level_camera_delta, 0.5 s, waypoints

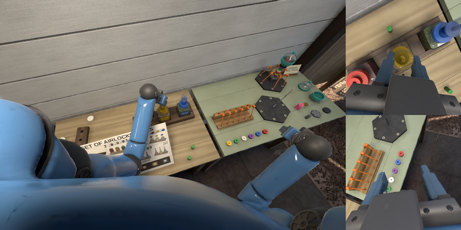R 515 571 236, 46 74 48, 71 1 -70, 68. L -65 671 484, 17 89 41, 93 -1 -36, 36. Base. Camera 888, 0 86 51, 100 0 0

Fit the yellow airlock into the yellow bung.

R500501501500500500501 L500522500499500501490 B500500500
